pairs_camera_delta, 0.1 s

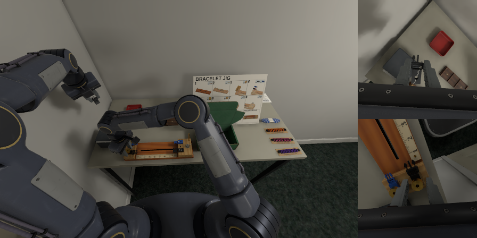R -253 156 674, 0 64 76, -27 74 -62, 32. L -379 -96 606, -14 31 94, 77 -57 30, 23. Base. Head -3 50. Camera 688, 0 -64 -77

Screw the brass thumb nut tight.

R: position x=+0 y=+0 z=+0 rotation rx=+0.0 ry=-18.9 rz=-22.7 | L: position x=+0 y=+0 z=+0 rotation rx=+0.0 ry=-0.1 rz=+0.0 grip=-23
